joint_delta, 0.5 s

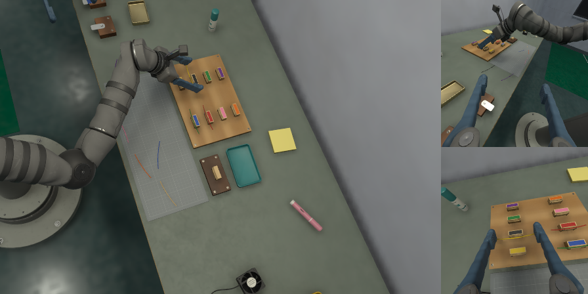R joints 48 21 -53 85 39 -87 -103, 730 -133 864, 70 -4 -71, -6 -100 0, 88. L joints 36 69 -53 119 128 -42 138, 459 143 955, 23 -87 -44, -95 -29 7, 124. Camera 377 -705 1973, 28 26 -92, 90 -41 15

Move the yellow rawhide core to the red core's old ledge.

R461515499560498456541497 L501500500500499500501500
